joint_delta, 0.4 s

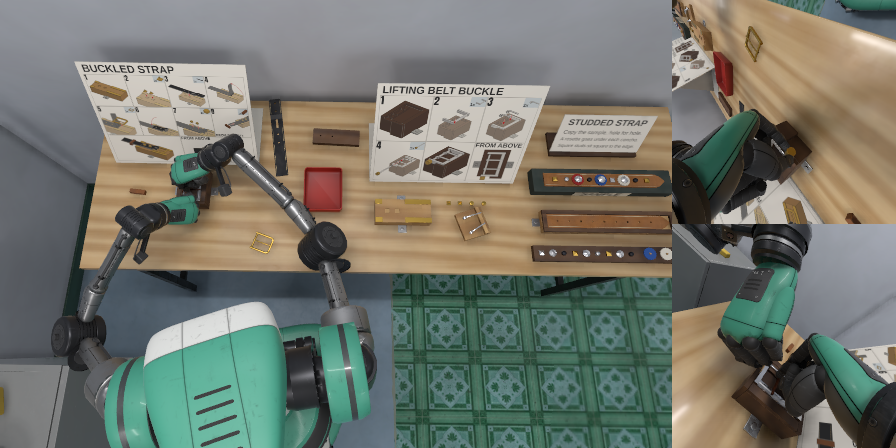R joints 86 1 -53 51 93 -72 -53, 601 136 65, -1 25 -97, -3 97 25, 0, tips 21 44 80, 17 50 125, 6 43 74, -10 40 66, -22 39 60. L joints 60 44 -36 114 64 -84 -71, 561 156 53, 66 20 -72, 16 91 39, 1, tips 14 -35 124, 16 -56 124, 7 -45 63, -10 -43 56, -22 -42 51. Torso joints 168. Base. Camera 121 -187 1149, 28 -5 -96, -16 -99 1

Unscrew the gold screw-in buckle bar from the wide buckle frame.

R501497500493500499496500t500500500i499503500m500500501r500500500l500499500 L461512542485558546483499t507464481i507531482m500500500r500500500l500500500 B500500500
